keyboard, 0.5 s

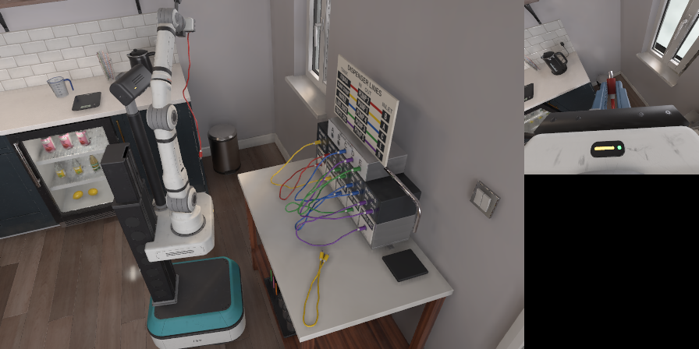R -347 496 1647, 13 47 87, 99 1 -16, 15. Base. Camera 1997, -4 63 78, 100 6 0

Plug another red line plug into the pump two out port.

> d19 s16 x15
